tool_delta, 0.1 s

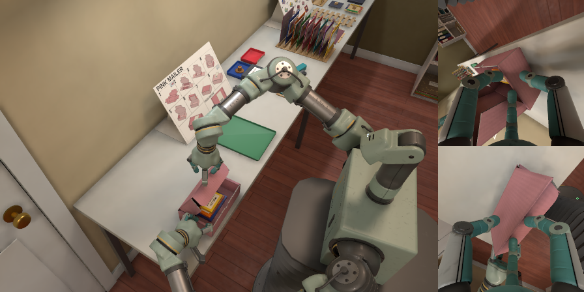R -53 907 670, -8 100 4, 86 9 -50, 48, tips 0 -31 146, 27 19 145, -25 20 145. L -65 1033 537, 35 70 62, -35 72 -60, 36, tips 0 26 147, 20 -12 146, -26 -12 146. Base. Camera 1105, 0 75 66, 100 0 0

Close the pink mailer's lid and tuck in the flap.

R502523527520501500498t500500500i500496503m499495501 L498508507498501499502t500500500i505510499m498505501 B500500500
